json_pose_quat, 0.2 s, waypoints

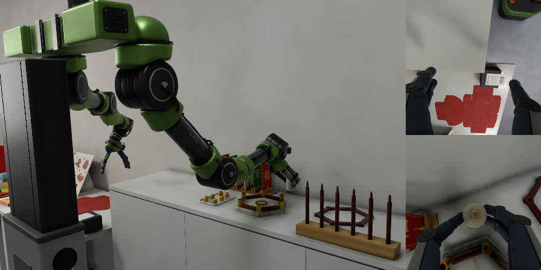R 840 -149 86, 60 -15 -78, -25 -97 -1, 30, tips 0 -22 145, 12 25 147, -12 25 147. L 530 684 85, 0 0 -100, -100 0 0, 126, tips 0 75 145, 12 -74 147, -12 -74 147. Base. Camera -490 -996 509, 70 70 -14, 71 -71 -3
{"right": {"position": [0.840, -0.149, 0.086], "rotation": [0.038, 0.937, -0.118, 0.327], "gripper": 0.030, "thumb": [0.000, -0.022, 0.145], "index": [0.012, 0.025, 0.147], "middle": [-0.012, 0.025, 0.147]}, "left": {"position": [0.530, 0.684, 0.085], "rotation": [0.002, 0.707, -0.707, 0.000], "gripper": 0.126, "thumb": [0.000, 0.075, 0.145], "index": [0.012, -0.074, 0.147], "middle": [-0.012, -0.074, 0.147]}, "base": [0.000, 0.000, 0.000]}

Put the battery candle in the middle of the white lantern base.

{"right": {"position": [0.802, -0.130, 0.109], "rotation": [0.015, 0.936, -0.080, 0.342], "gripper": 0.016, "thumb": [0.000, -0.007, 0.139], "index": [0.012, 0.012, 0.143], "middle": [-0.012, 0.012, 0.143]}}
